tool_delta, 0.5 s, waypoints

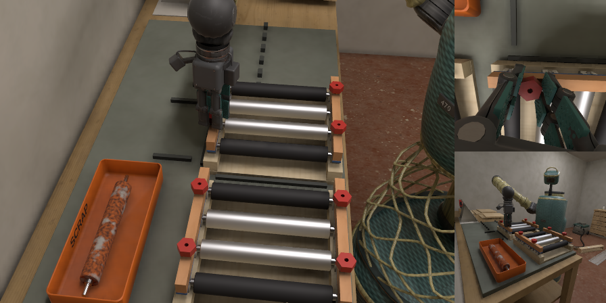R -30 687 837, -1 100 0, 37 0 93, 27. Base. Camera 814, 0 69 73, 100 0 0

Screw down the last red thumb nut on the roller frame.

R500499499499500627495 B500500500
